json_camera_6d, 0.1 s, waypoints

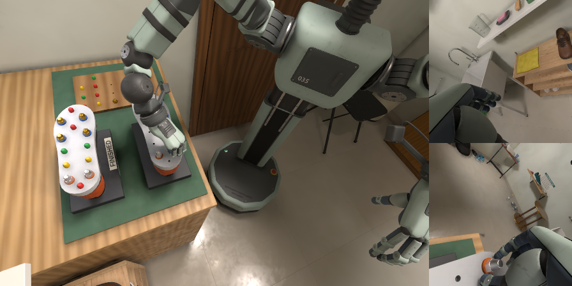R -116 18 618, -15 52 84, 79 57 -21, 14, tips 13 20 105, 12 58 105, 6 36 62, -8 34 55. L 292 147 386, -15 51 84, 38 -76 53, 81, tips 13 10 103, 18 -89 104, 3 -89 105, -11 -90 102. Base. Camera 737, 15 -52 -84
{"right": {"position": [-0.116, 0.018, 0.618], "rotation": [0.592, -0.631, 0.501, 0.791, 0.573, -0.213], "gripper": 0.014, "thumb": [0.013, 0.020, 0.105], "index": [0.012, 0.058, 0.105], "middle": [0.006, 0.036, 0.062], "ring": [-0.008, 0.034, 0.055]}, "left": {"position": [0.292, 0.147, 0.386], "rotation": [-0.913, -0.400, 0.082, 0.380, -0.758, 0.530], "gripper": 0.081, "thumb": [0.013, 0.010, 0.103], "index": [0.018, -0.089, 0.104], "middle": [0.003, -0.089, 0.105], "ring": [-0.011, -0.090, 0.102]}, "base": [0.000, 0.000, 0.000]}

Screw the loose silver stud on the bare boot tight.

{"right": {"position": [-0.118, 0.017, 0.618], "rotation": [0.126, -0.830, 0.543, 0.980, 0.190, 0.064], "gripper": 0.006, "thumb": [0.013, 0.026, 0.105], "index": [0.013, 0.052, 0.105], "middle": [0.006, 0.036, 0.063], "ring": [-0.008, 0.034, 0.055]}, "left": {"position": [0.291, 0.148, 0.386], "rotation": [-0.913, -0.401, 0.082, 0.381, -0.757, 0.530], "gripper": 0.081, "thumb": [0.013, 0.010, 0.103], "index": [0.018, -0.089, 0.104], "middle": [0.003, -0.089, 0.105], "ring": [-0.011, -0.090, 0.102]}, "base": [0.000, 0.000, 0.000]}
